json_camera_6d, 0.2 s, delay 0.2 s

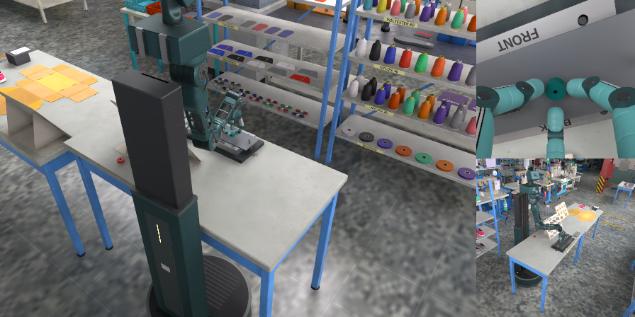R -27 -136 1970, 2 75 66, 7 66 -75, 29, tips 0 -23 152, 20 11 152, -20 11 152. Base. Camera 1204, -1 -78 -62
{"arm": {"position": [-0.027, -0.136, 1.970], "rotation": [0.997, -0.061, 0.039, 0.069, 0.662, -0.746], "gripper": 0.029, "thumb": [0.000, -0.023, 0.152], "index": [0.020, 0.011, 0.152], "middle": [-0.020, 0.011, 0.152]}, "base": [0.000, 0.000, 0.000]}

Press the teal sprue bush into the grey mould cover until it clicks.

{"arm": {"position": [-0.028, -0.140, 1.967], "rotation": [0.998, -0.050, 0.048, 0.069, 0.621, -0.781], "gripper": 0.034, "thumb": [0.000, -0.025, 0.152], "index": [0.022, 0.013, 0.152], "middle": [-0.022, 0.013, 0.152]}, "base": [0.000, 0.000, 0.000]}
